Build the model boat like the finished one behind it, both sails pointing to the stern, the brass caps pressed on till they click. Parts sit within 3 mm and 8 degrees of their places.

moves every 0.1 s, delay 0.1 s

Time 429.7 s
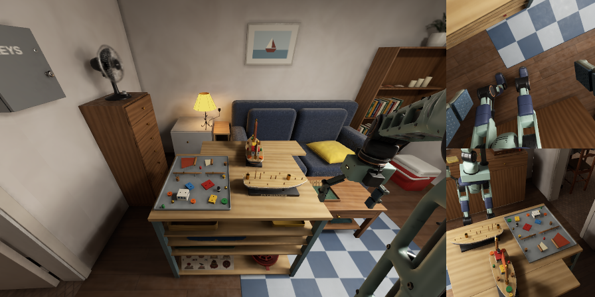C532 R603611337500600500599500483138e556510269 E510532

hold
E490505
E464517
E434532
E412543
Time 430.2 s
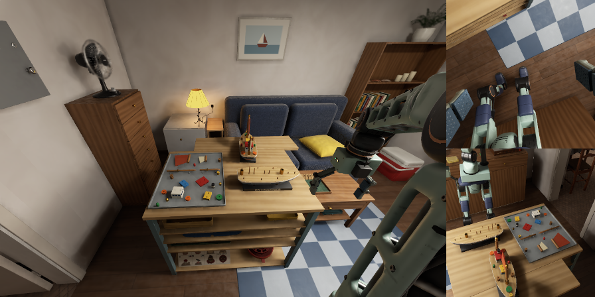C535 R594610345500600500600500491138e553509274 E506534

E411543
E433533
hold
hold
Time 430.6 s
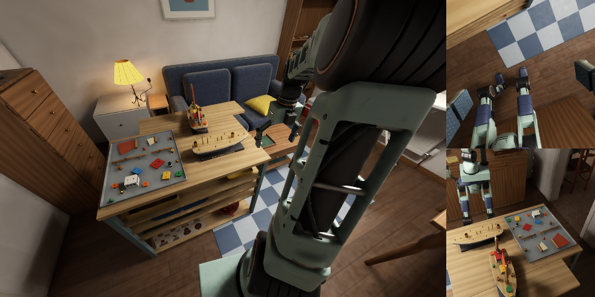C545 R547606372500600500597500526138e533505291 E485544

hold
hold
hold
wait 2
B504500502
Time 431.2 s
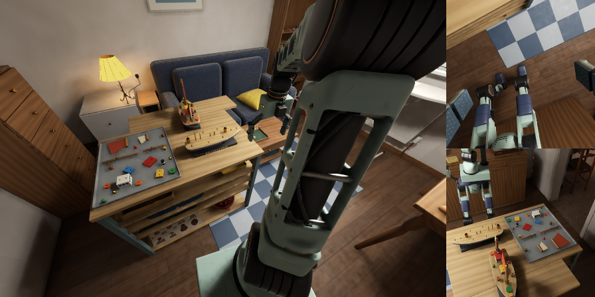C545 R545606373500600500596500528138e532505292 E484545

B514502507
B529504513
B542506519
B552507524
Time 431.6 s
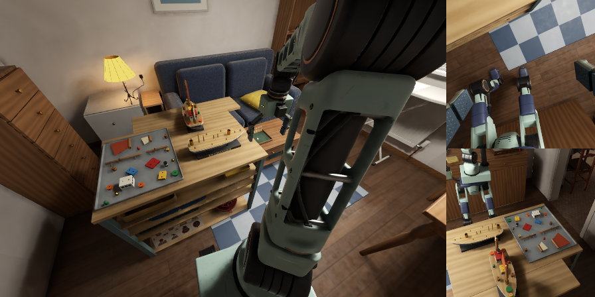C545 R545606373500600500596500528138e532505292 E484545

B558508527
B560508528
B559508527
B553507525
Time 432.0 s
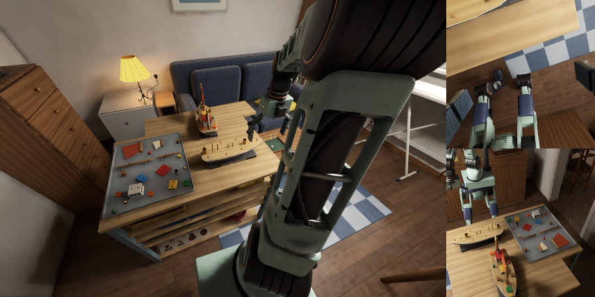C545 R545606373500600500596500528138e534505288 E484545

B544506521
B533504516
B519503509
hold
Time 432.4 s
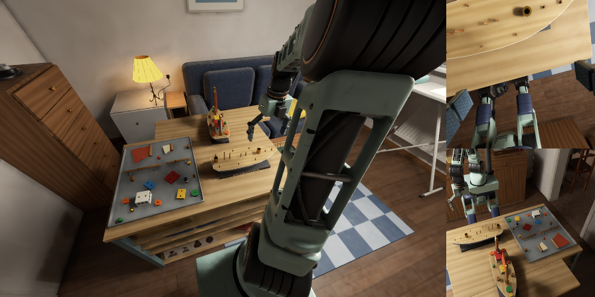C545 R545606373500600499596500528138e533505290 E484545

hold
hold
hold
hold
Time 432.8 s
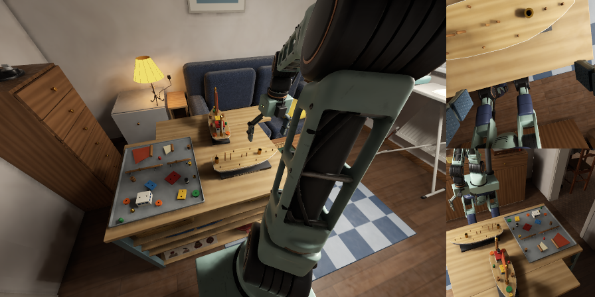C545 R545606373500600500596500528138e532505292 E484545

hold
R492502497500498500500
R482504494500496500500
R470507490501492500500
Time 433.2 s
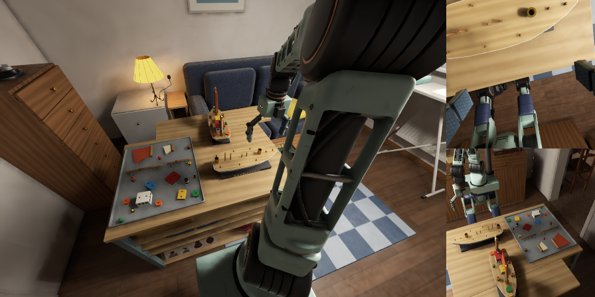C545 R542607372500600499596501530138e532505291 E484545

R461510487502489501484
R456512485502486501500
R454513484501484501469
R456514485501483501500
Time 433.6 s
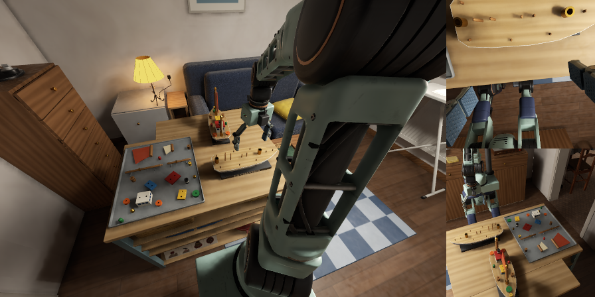C545 R523612365499600502587500549113e527503285 E484545

R459514486502482502477
R461514487502482502500
R463514487501483502477
R464516488501482502500
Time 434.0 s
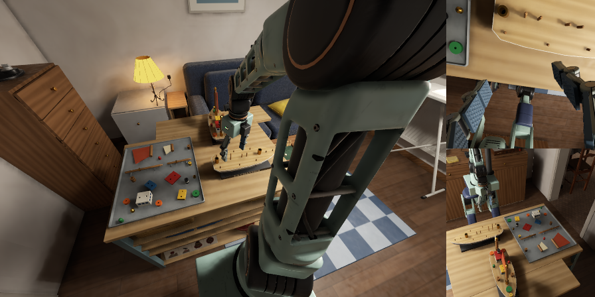C545 R506618359496600504571500570085e524502283 E484545

R465517488502482502478
R465517488501482502500
R466518488501482502480
R466520490501483502500
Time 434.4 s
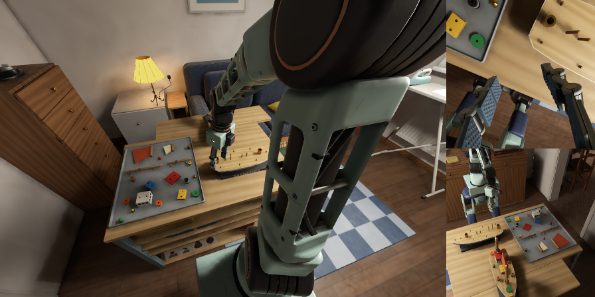C545 R491626354493600504550500587057e522503286 E484545

R467522489501483503500
R467525489501482503500
R468527489501482502500
R468533489500482502500
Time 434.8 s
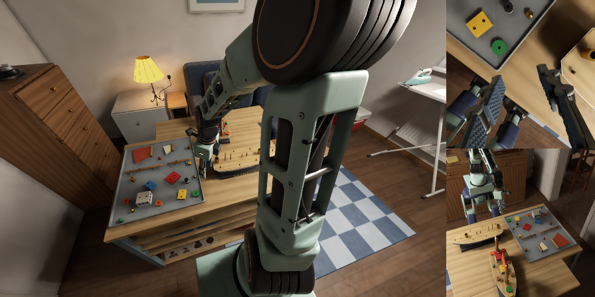C545 R478635350489599503528500596051e521505292 E484545

R470538490500483503500
R476542492500485503500
R483543493501487502500
R490536496501491502500
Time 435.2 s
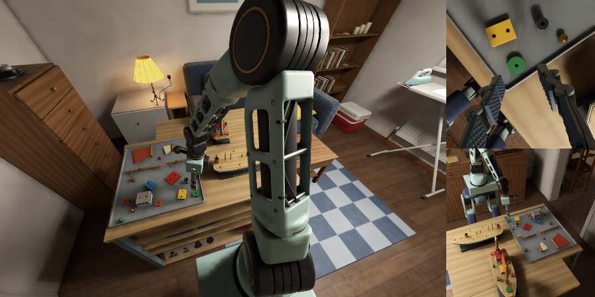C545 R466654345486599500502500600051e514513310 E484545

R496527498500494501500
R500514500
hold
hold
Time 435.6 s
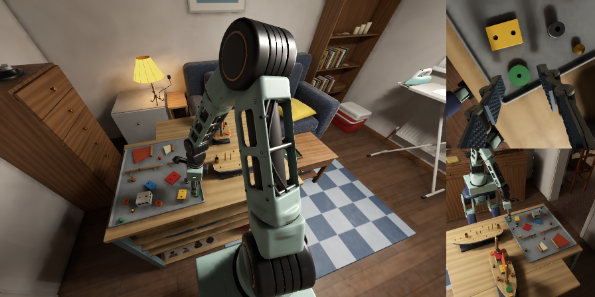C545 R465661345485599499497501600051e512517316 E484545

hold
R500506498501500501500
R500513496
R500520497500500501500
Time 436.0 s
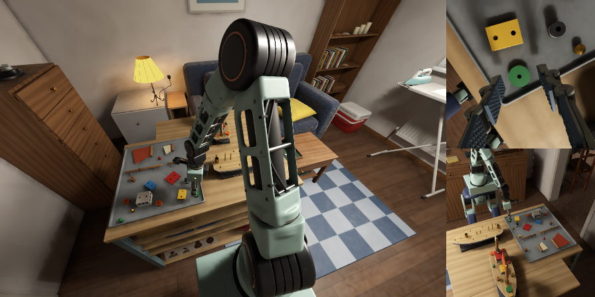C545 R465663344484599500497500600051e512518316 E484545

R500522499
R500516500
R500507500
hold
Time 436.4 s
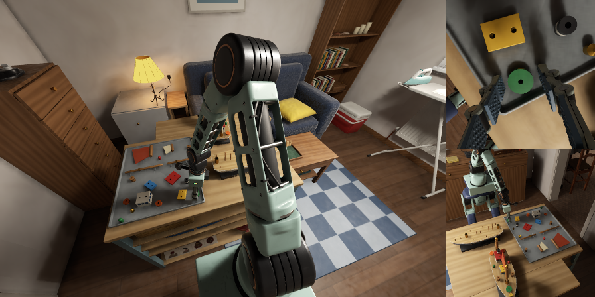C545 R465670344483599499497500600051e509522321 E484545

hold
R500500500500500500460
R500500500500500500460
R500500500500500500460
R500500500500500500460
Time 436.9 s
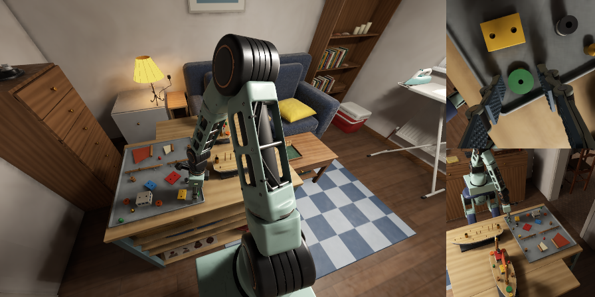C545 R465670344483599500497500600045e509522322 E484545

R500500500500500500464
hold
hold
hold
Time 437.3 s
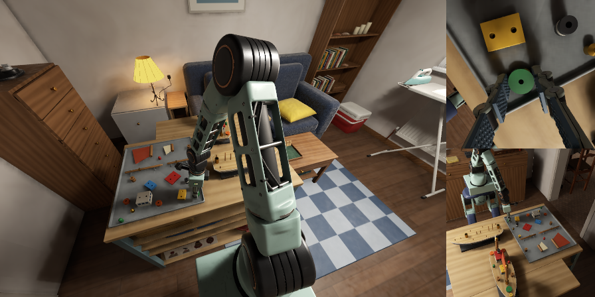C545 R465670344483599500497500600035e509522322 E484545

R501491500
R502480501500501500500
R507468504
R514460508500502500500
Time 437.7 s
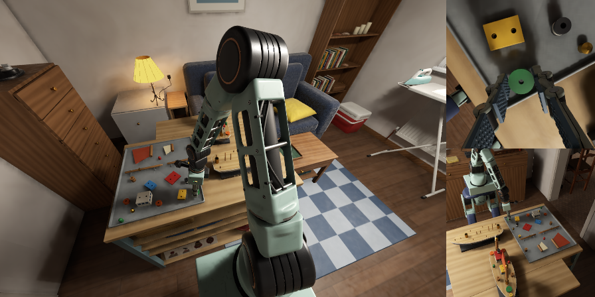C545 R466663345483599500498499600035e513518316 E484545

R523458513499502500500
R530462517499502500500
R536466521499503500500
R539471522500504500500
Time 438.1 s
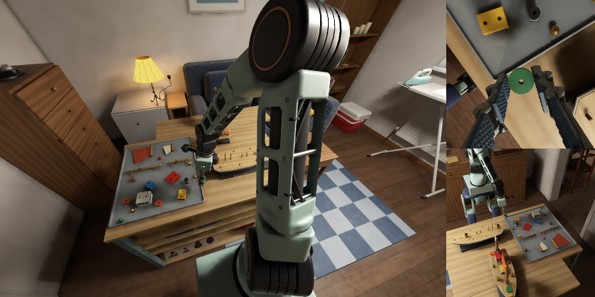C545 R476647350483599500501500600035e523511308 E484545

R541474524500504500500
R543477524500503499500
R544480525500504499500
R545482526500504499500
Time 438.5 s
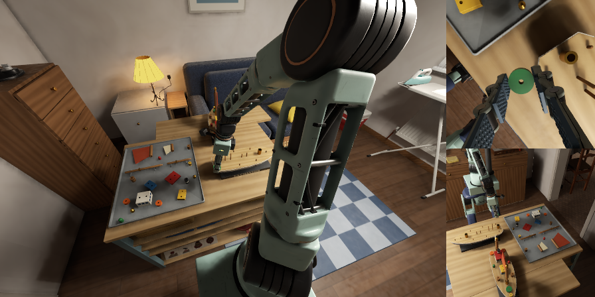C545 R496635362483599501507500600035e532508300 E484545

R545484526500504500500
R545487526500504500500
R547489526500504499500
R547491526500504499500
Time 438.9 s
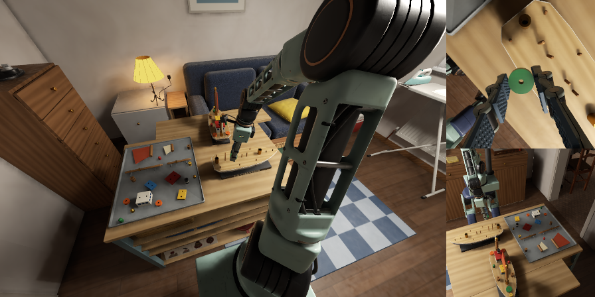C545 R514630372483599502512500599035e537509300 E484545

R547494527500504499500
R546497527500504499500
R546500526500504499500
R547503526501504500500
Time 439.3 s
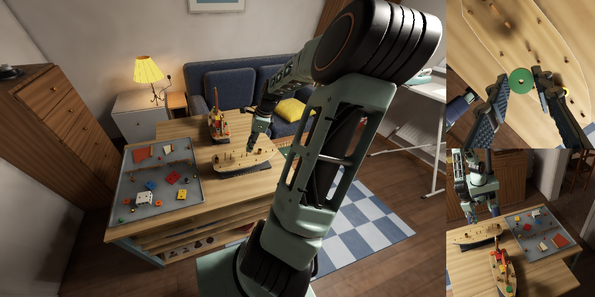C545 R536627385484599502519501598035e547514307 E484545

R545509526501504500500
R544516525501503499500
R538526522500503499500
R530532517
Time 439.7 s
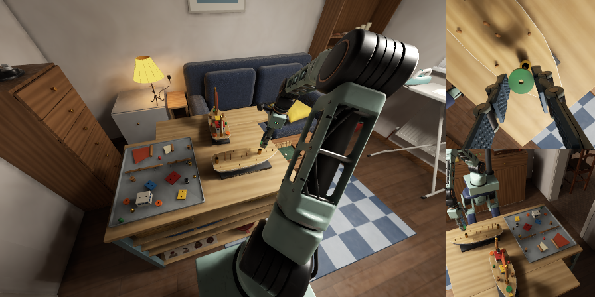C545 R555634396484599503524501597035e556524316 E484545

R518532511
R507527505501501499500
R501515500
hold
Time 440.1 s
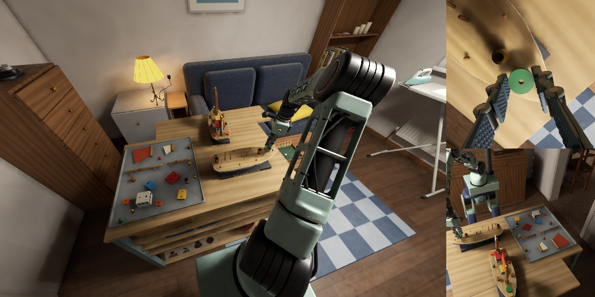C545 R560645398485599504525500597035e559530322 E484545

R500500500
hold
hold
R499500501501500501500
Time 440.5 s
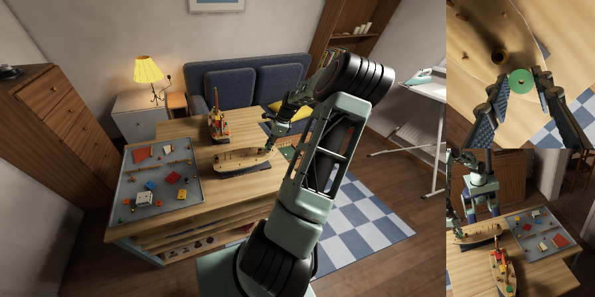C545 R560645399485599504525500597035e559530322 E484545

R498501502501500502500
R499503501
R500504501
R500505500
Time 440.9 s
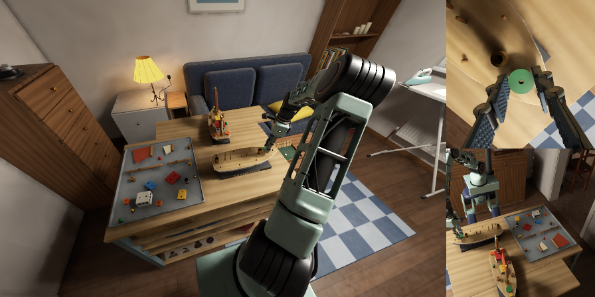C545 R559646399483598505525500597035e560531322 E484545

R500505500
R500507500
R500507500
R500507500
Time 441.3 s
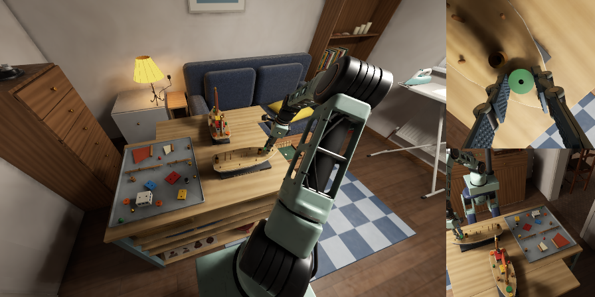C545 R559649399483598505525500597035e561532323 E484545

R500505500
hold
hold
R500500500
hold
R500500500500500500510
R500500500500500500509
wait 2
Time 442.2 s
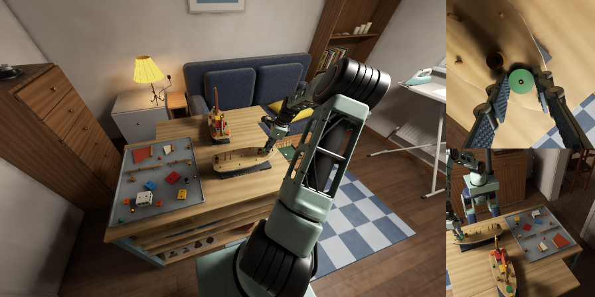C545 R559651399483598505525500597035e561532323 E484545

hold
hold
hold
hold
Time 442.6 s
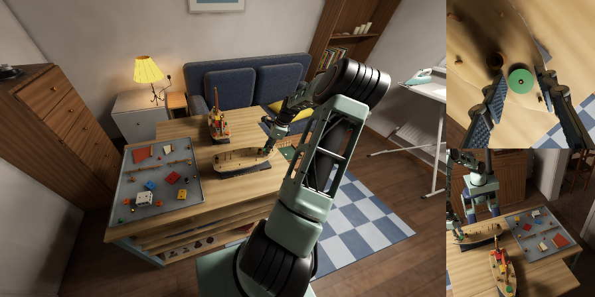C545 R559651399483598505525500597044e561533323 E484545

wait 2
R500491500
R498480499
R491468496500501500500
R482463493
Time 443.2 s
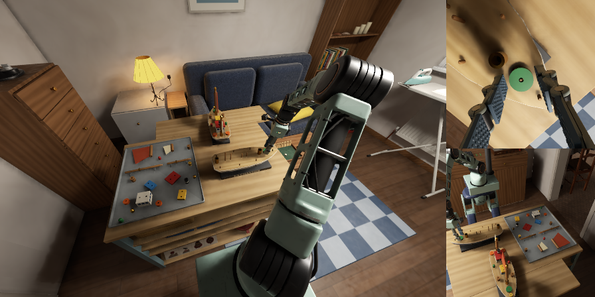C545 R558645399483598505525500597044e559528320 E484545

R469465489500501500500
R460472486500501500500
R453480483500501500500
R451486483500502500500
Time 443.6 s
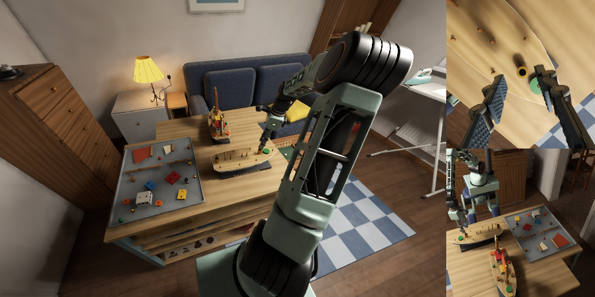C545 R547632395484598506527499596044e552520314 E484545

R450491482499502501500
R450494482499502501500
R450497482
R450498482500501500500
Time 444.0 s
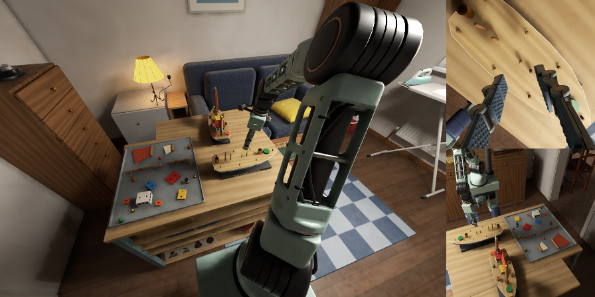C545 R525628387484598506530499596044e542513307 E484545

R450500482500502500500
R450501482499502500500
R449503482499502501500
R449504482500502501500e486498497
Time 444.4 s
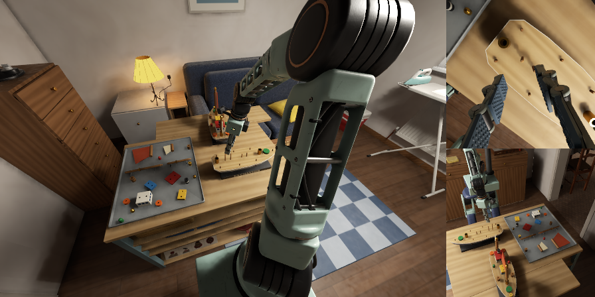C545 R504627378485599506532499595044e533509303 E484545

R451505481500502500500
R450506482500502500500
R449507482500502501500
R449507482499502501500
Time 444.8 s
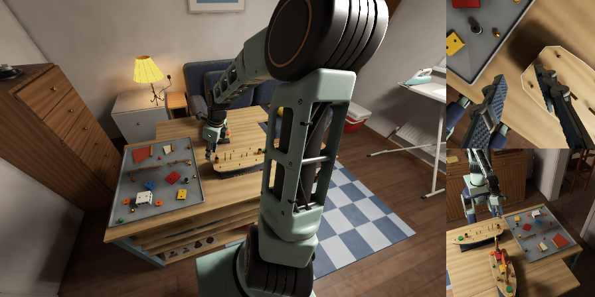C545 R482629370485599507535499594044e525509302 E484545

R450508482499502501500
R450509482500502500500
R451509482500502500500
R450509482500502501500
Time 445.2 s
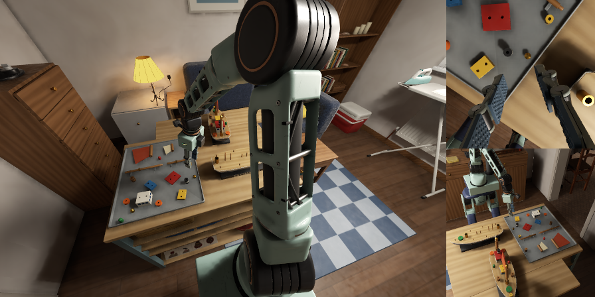C545 R457633361485599507539499592044e513511305 E484545

R450511482500503501500
R451512482
R451512482500502500500
R452512483
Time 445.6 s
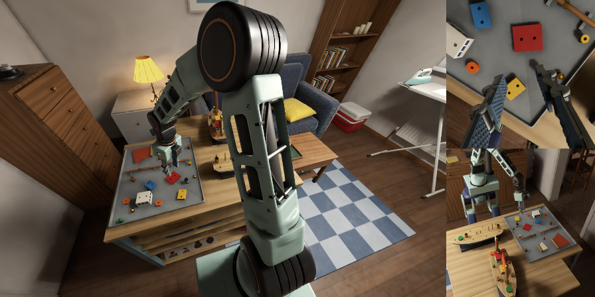C545 R436638353486599507542500591044e501515308 E484545

R451513482500502501500
R451514482500502501500
R451514482
R452515482500502501500
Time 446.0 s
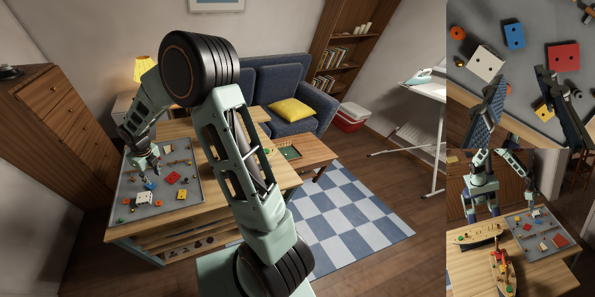C545 R417643346486599507544500590044e489521309 E484545

R452517482
R454518483
R455521484501501500500
R459522485
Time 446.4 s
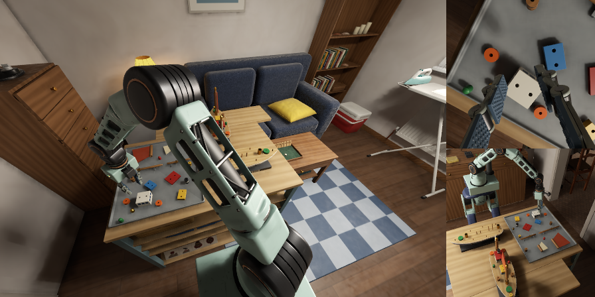C545 R394652337486599507546500589044e470534308 E484545

R470522489500501501500
R483520494
R493512499
hold
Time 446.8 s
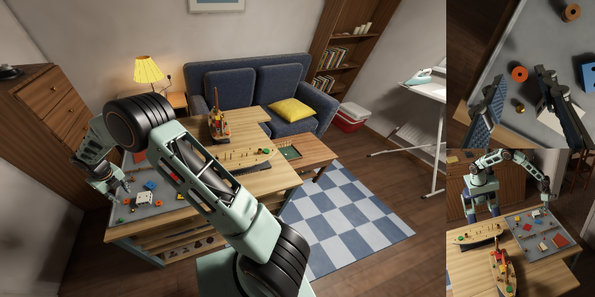C545 R383661333486599507547500588044e462542307 E484545

R500499500
hold
hold
hold
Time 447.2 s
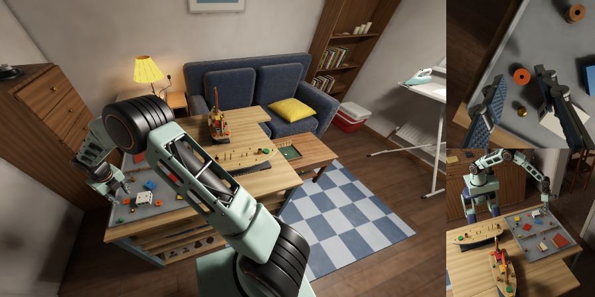C545 R383661333486599507547500588044e462541307 E484545

R501506499
R502513498
R501521499
R500522500
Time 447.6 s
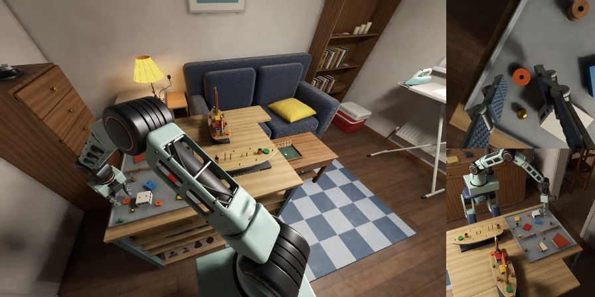C545 R383665333486599507547500588044e462542307 E484545

R500517500
R500507500
hold
hold
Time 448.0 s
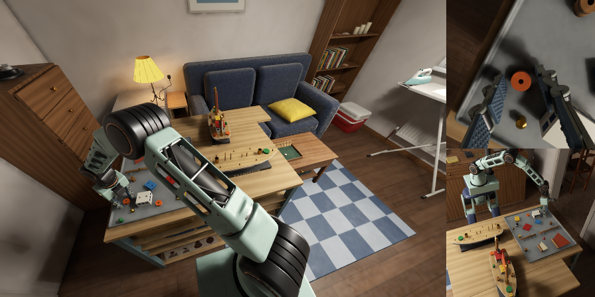C545 R383671333486599507547500588044e459546308 E484545

R500500500500500500460
R500500500500500500460
R500500500500500500460
R500500500500500500467
hold
